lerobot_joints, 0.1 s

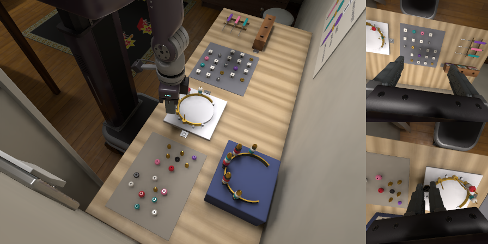R joints 7 17 76 80 -7 6 -21, 326 -226 874, 0 -1 -100, -34 94 -1, 15. L joints -10 21 7 132 1 20 10, 345 137 1062, 0 0 -100, 0 100 0, 94. Torso joints 832. Base. Camera 518 -566 1398, -22 49 -84, 90 44 3
{"right_j1.pos": 7.4, "right_j2.pos": 17.2, "right_j3.pos": 76.2, "right_j4.pos": 80.4, "right_j5.pos": -6.6, "right_j6.pos": 6.3, "right_j7.pos": -21.0, "right_grip.pos": 16, "left_j1.pos": -10.2, "left_j2.pos": 21.1, "left_j3.pos": 6.9, "left_j4.pos": 131.7, "left_j5.pos": 0.6, "left_j6.pos": 20.5, "left_j7.pos": 9.6, "left_grip.pos": 100, "t1.pos": 831.7, "forward.pos": 0.0, "left.pos": 0.0, "turn_left.pos": 0.0}

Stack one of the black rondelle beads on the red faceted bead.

{"right_j1.pos": -2.7, "right_j2.pos": 13.8, "right_j3.pos": 73.9, "right_j4.pos": 85.0, "right_j5.pos": -0.8, "right_j6.pos": 7.6, "right_j7.pos": -16.7, "right_grip.pos": 10, "left_j1.pos": -10.2, "left_j2.pos": 21.0, "left_j3.pos": 6.9, "left_j4.pos": 131.7, "left_j5.pos": 0.8, "left_j6.pos": 20.4, "left_j7.pos": 9.4, "left_grip.pos": 100, "t1.pos": 831.7, "forward.pos": 0.0, "left.pos": -0.3, "turn_left.pos": 0.0}
